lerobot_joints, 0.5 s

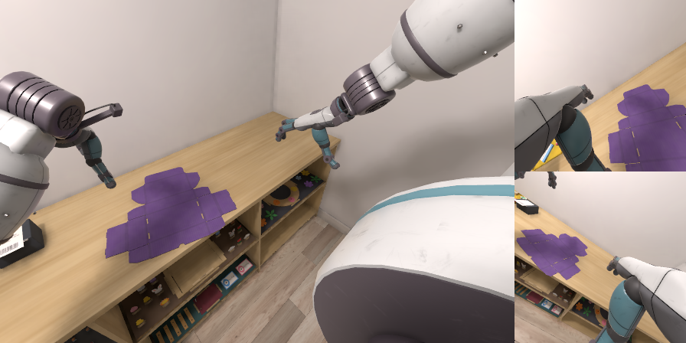R joints 18 142 -46 133 46 -1 77, 400 -531 343, 0 0 -100, 100 0 0, 119, tips 22 -45 130, 30 160 131, 6 160 132. L joints 76 17 -54 101 33 -104 57, 725 -53 358, 0 0 -100, -100 0 0, 119, tips 21 45 130, 30 -160 131, 6 -160 132. Torso joints 550. Base. Head -43 40. Camera 115 -59 720, 56 -53 -64, -69 -73 0
{"right_j1.pos": 18.2, "right_j2.pos": 142.1, "right_j3.pos": -46.2, "right_j4.pos": 133.5, "right_j5.pos": 46.4, "right_j6.pos": -0.6, "right_j7.pos": 76.8, "right_grip.pos": 100, "right_thumb_x.pos": 21.5, "right_thumb_y.pos": -44.6, "right_thumb_z.pos": 130.2, "right_index_x.pos": 30.1, "right_index_y.pos": 159.6, "right_index_z.pos": 130.6, "right_middle_x.pos": 5.6, "right_middle_y.pos": 160.2, "right_middle_z.pos": 131.7, "left_j1.pos": 76.2, "left_j2.pos": 17.0, "left_j3.pos": -53.7, "left_j4.pos": 101.4, "left_j5.pos": 33.4, "left_j6.pos": -103.8, "left_j7.pos": 56.9, "left_grip.pos": 100, "left_thumb_x.pos": 21.4, "left_thumb_y.pos": 44.6, "left_thumb_z.pos": 129.8, "left_index_x.pos": 30.0, "left_index_y.pos": -160.0, "left_index_z.pos": 130.5, "left_middle_x.pos": 5.7, "left_middle_y.pos": -160.2, "left_middle_z.pos": 131.7, "t1.pos": 550.4, "forward.pos": 0.0, "left.pos": 0.0, "turn_left.pos": 0.0, "pan.pos": -43.4, "tilt.pos": 40.0}

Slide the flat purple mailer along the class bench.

{"right_j1.pos": 18.2, "right_j2.pos": 142.2, "right_j3.pos": -46.1, "right_j4.pos": 133.6, "right_j5.pos": 46.4, "right_j6.pos": -0.7, "right_j7.pos": 76.9, "right_grip.pos": 100, "right_thumb_x.pos": 21.3, "right_thumb_y.pos": -44.8, "right_thumb_z.pos": 129.9, "right_index_x.pos": 29.9, "right_index_y.pos": 160.2, "right_index_z.pos": 130.9, "right_middle_x.pos": 5.6, "right_middle_y.pos": 160.2, "right_middle_z.pos": 131.6, "left_j1.pos": 76.1, "left_j2.pos": 17.1, "left_j3.pos": -53.6, "left_j4.pos": 101.5, "left_j5.pos": 33.5, "left_j6.pos": -103.8, "left_j7.pos": 56.9, "left_grip.pos": 100, "left_thumb_x.pos": 21.3, "left_thumb_y.pos": 44.6, "left_thumb_z.pos": 129.8, "left_index_x.pos": 29.9, "left_index_y.pos": -160.1, "left_index_z.pos": 130.5, "left_middle_x.pos": 5.7, "left_middle_y.pos": -160.8, "left_middle_z.pos": 131.3, "t1.pos": 550.4, "forward.pos": -0.5, "left.pos": -57.3, "turn_left.pos": -0.6, "pan.pos": -43.4, "tilt.pos": 40.0}
